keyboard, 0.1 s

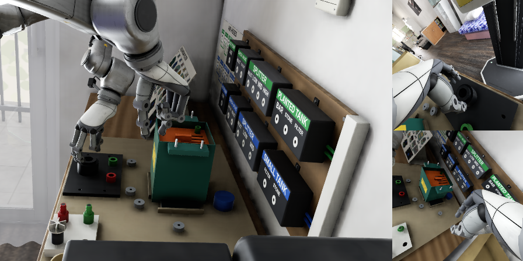R -36 307 674, -7 100 -6, 74 9 67, 12, tips 15 31 134, 17 71 135, 7 47 80, -11 43 71. L -227 538 973, 0 100 0, 37 0 93, 59, tips 12 -13 134, 26 -89 135, 7 -89 136, -11 -43 71. Base. Camera 623, 6 40 91, 99 -14 0

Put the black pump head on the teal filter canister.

R> x1 L> f9 x1
